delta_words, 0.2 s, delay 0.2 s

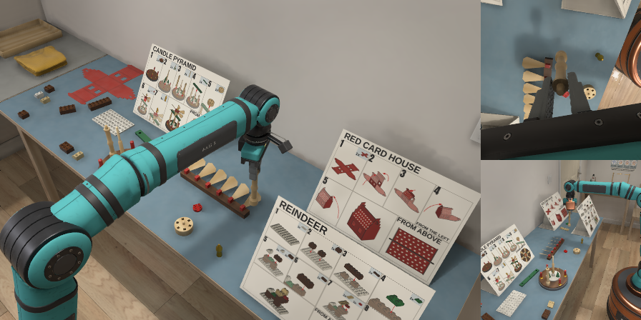R 52 818 837, 0 100 0, -33 0 -94, 21. Base. Camera 1081, 1 68 74, 100 -1 0

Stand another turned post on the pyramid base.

R left 132 down 7 away 73 ccw 1 close 20 B500500500
